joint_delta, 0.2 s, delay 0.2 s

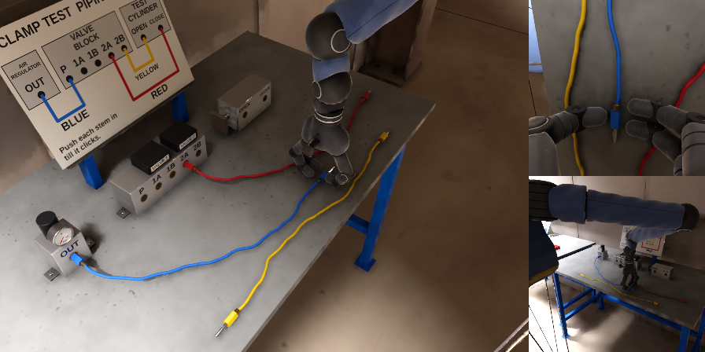R joints 79 50 -110 112 -66 -17 156, 612 -295 18, 0 0 -100, 99 -12 0, 25, tips 0 -24 158, 15 23 160, -15 23 160. Torso joints 884. Base. Camera 311 398 807, 38 -57 -73, -83 -55 -1

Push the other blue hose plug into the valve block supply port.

R490494489487521492489501t500499500i500500500m500500500 T501 B500500500
